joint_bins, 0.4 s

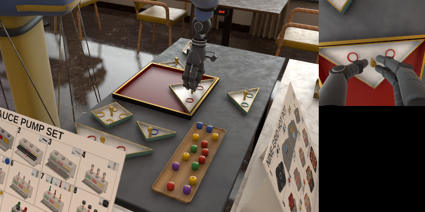R joints 91 34 -123 103 -63 -6 -82, 693 -229 54, -4 -8 -100, -52 -85 9, 19, tips 0 -21 177, 15 20 178, -15 20 178. Torso joints 828. Base. Camera 590 -1496 737, -3 85 -53, 100 5 2

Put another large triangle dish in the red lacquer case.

135 136 131 139 122 130 135 38 128 126 128 128 129 128 128 129 128 128 128 128 128
